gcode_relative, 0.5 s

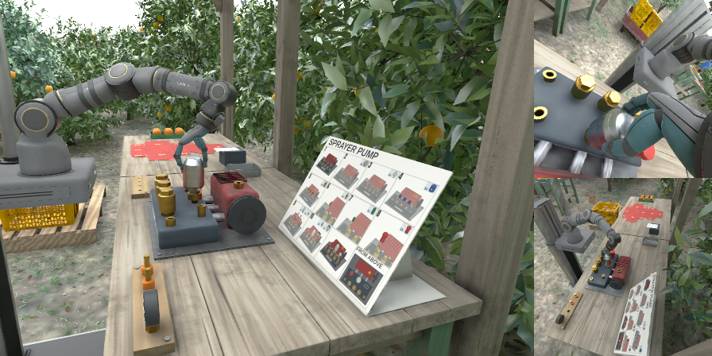R 464 -199 174, 10 -4 -99, -94 33 -11, 50, tips 14 7 105, 20 70 105, 5 70 105. Base. Camera 310 -1189 412, 35 90 -27, 94 -35 3

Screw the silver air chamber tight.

G91 G1 X0.2 Y-0.6 Z0.9 A0.4 B-0.1 C14.1 S59.7
M100 (thumb) -0.6 -19.9 1.0
M100 (index) 0.1 13.0 0.1
M100 (middle) -0.2 11.7 1.0
